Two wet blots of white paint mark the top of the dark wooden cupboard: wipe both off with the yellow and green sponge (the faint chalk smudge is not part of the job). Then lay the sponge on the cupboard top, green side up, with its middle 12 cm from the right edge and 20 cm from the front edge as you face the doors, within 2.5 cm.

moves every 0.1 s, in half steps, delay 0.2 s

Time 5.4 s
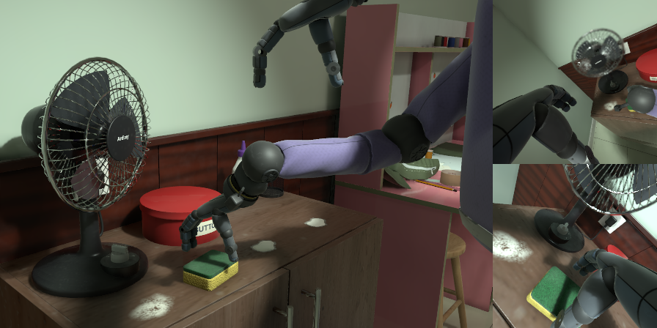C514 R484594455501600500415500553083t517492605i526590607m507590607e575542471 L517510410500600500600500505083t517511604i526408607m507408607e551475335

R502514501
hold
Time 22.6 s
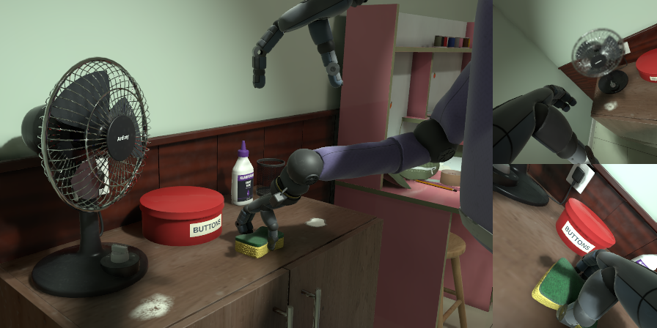C514 R508602489499600500425499566044t517507605i526567607m507567607e598547494 L517511410500600500600500505083t517511604i526408607m507408607e551475336

R554498563e546478550
R549482557
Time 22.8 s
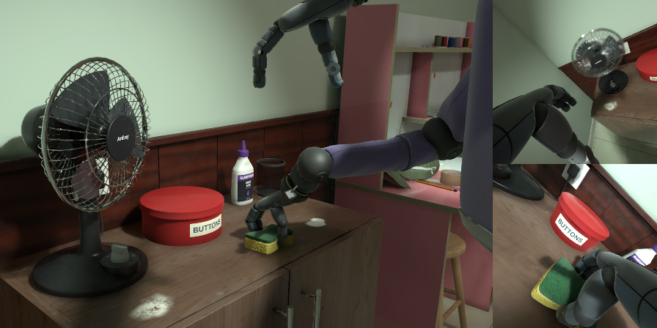C514 R513602495499600500425499566045t517506605i526567607m507567607e603546498 L517510410500600500600500505083t517511604i526408607m507408607e551475335

R544464549
R543458548
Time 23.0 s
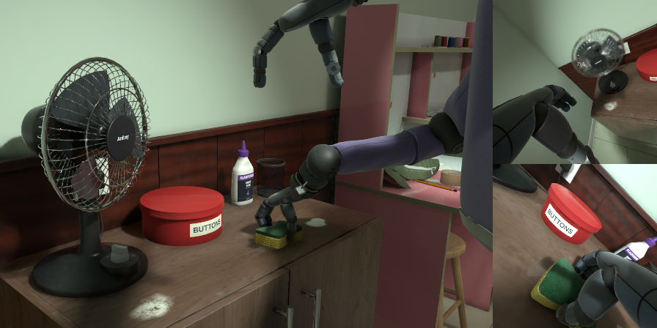C514 R519601501500600500425500566044t517507605i526566607m507566607e609544503 L517510410500600500600500505083t517511604i526408607m507408607e552475335

R544462549
R535474541
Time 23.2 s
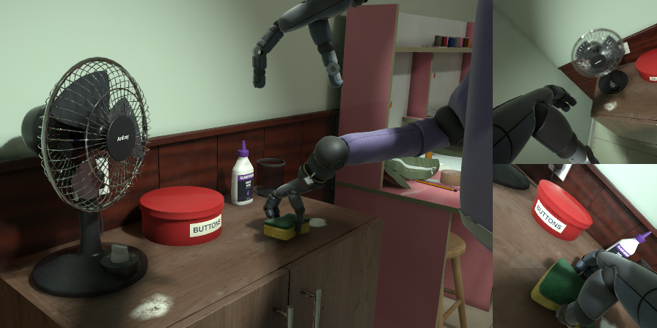C514 R523597507500600500425500566044t517507605i526566607m507566607e614541508 L517511411500600500600500505083t517511604i526408607m507408607e551475336

R524484528
R514490514t500506500
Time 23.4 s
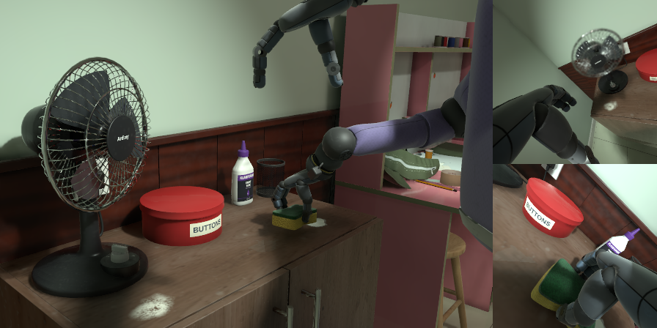C514 R528594512500600500425500566044t517507605i526566607m507566607e618537513 L517510410500600500600500505083t517511604i526408607m507408607e552475335

hold
hold
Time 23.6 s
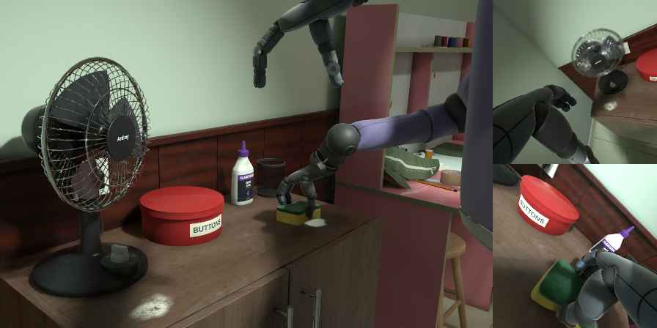C514 R530593515500600500425500566044t517507605i526566607m507566607e621535516 L517510410500600500600500505083t517511604i526408607m507408607e552475335

hold
R517498514
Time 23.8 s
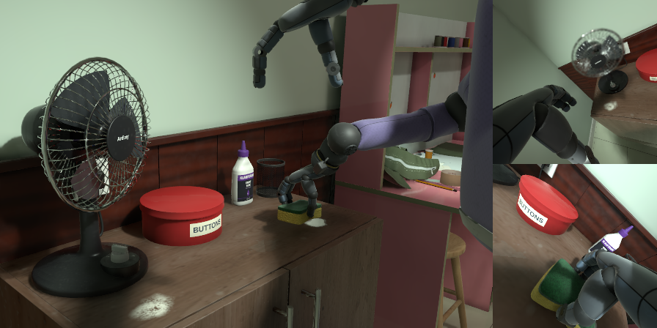C514 R530593515500600500425500566044t517507605i526566607m507566607e622534517 L517510410500600500600500505083t517511604i526408607m507408607e551475335

R534500532
R550502551
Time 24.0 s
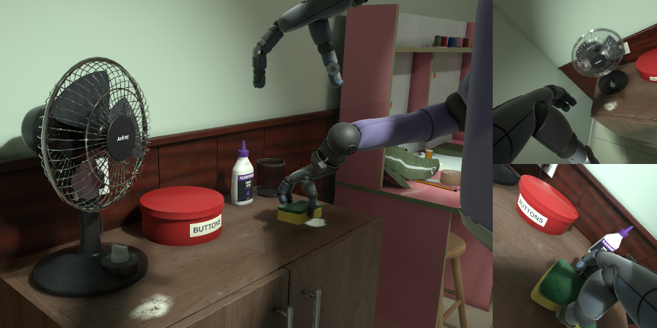C514 R530593515500600500425500566044t517507605i526566607m507566607e622534517 L517511410500600500600500505083t517511604i526408607m507408607e551475335

R557504558e542458531
R546520546
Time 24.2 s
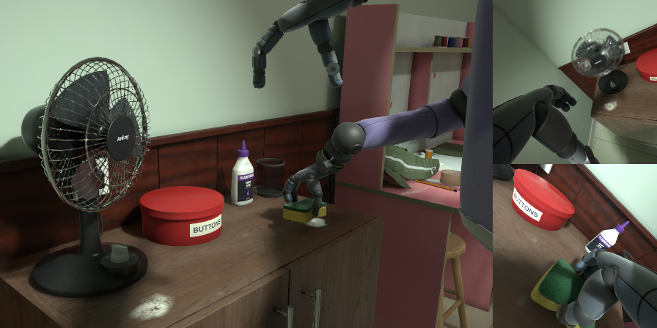C514 R535593520500600500425500566044t517507605i526566607m507566607e625532518 L517511410500600500600500505083t517511604i526408607m507408607e551475335

R527536528
R514538512
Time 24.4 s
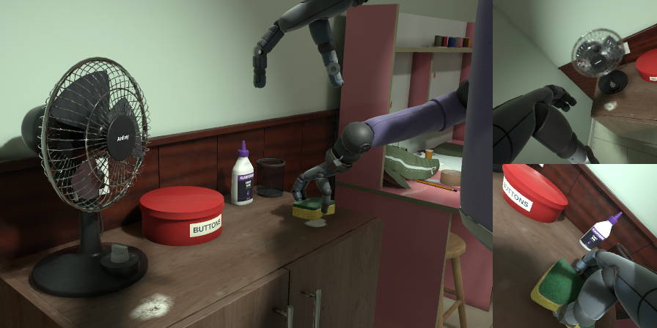C514 R541594526500600500425500566044t517507605i526566607m507566607e630527522 L517510410500600500600500505083t517511604i526408607m507408607e551475335

R504528501
R501512498
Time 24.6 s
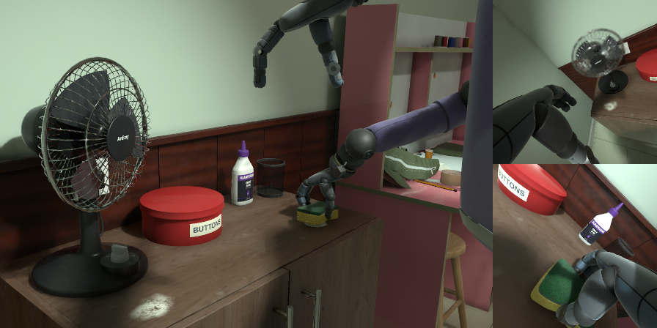C514 R543599529500600500425500566044t517507605i526566607m507566607e632527522 L517510410500600500600500505083t517511604i526408607m507408607e552475335

R502504497
R499502494
